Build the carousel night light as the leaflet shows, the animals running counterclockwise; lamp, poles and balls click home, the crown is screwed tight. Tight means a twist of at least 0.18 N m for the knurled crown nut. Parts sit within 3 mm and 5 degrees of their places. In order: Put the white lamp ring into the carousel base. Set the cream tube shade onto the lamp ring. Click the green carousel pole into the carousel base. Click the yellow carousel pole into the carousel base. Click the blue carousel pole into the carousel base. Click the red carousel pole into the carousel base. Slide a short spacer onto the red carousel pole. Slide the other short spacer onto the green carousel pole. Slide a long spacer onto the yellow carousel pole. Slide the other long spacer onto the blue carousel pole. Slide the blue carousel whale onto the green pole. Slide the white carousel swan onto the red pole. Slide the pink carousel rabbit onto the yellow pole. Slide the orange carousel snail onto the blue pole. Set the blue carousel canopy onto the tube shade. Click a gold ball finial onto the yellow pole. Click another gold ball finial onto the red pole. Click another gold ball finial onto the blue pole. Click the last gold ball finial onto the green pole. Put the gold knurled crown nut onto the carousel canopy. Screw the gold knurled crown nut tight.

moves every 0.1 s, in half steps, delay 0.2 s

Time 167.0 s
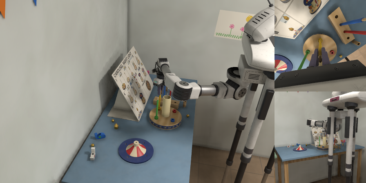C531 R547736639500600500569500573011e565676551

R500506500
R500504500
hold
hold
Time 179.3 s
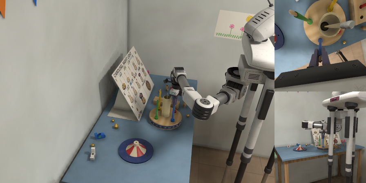C531 R568736606499600500547500588011e586682518

R500526500
hold
R500524500
R500522500
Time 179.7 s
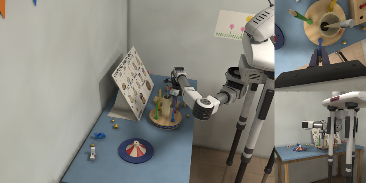C531 R568736606498600501547500588011e586682517

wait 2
R500514500
R500506500
R501500499
R503498497
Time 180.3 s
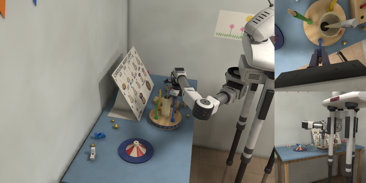C531 R568737606498600500547500588011e586683517

R503500497
R501506499
R500510500
R500512500
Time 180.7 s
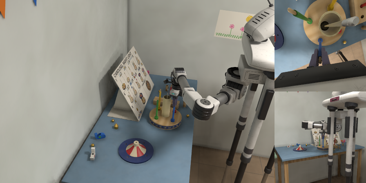C531 R568737606499600500547500588011e587682517

R500510500
R500508500
hold
hold
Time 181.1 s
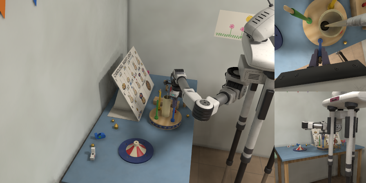C531 R568739606499600500547500588011e587683517

hold
R500504500
R500508500
R500514500
R500518500
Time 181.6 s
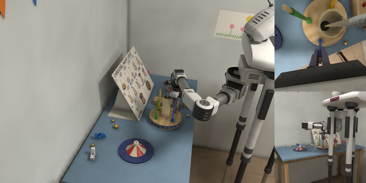C531 R568740606499600500547500588011e587684517

hold
hold
R501510499
R501500499
R501496499
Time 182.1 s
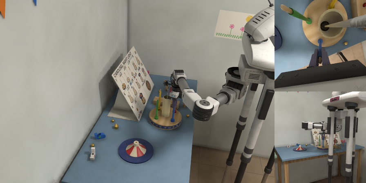C531 R568740606498600500547500588011e586684517

R501490499
hold
hold
R501494499
R501500499500500500513
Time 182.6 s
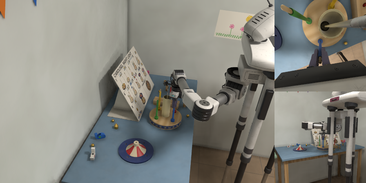C531 R568740606499600500547500588011e587684517

hold
hold
hold
hold
hold
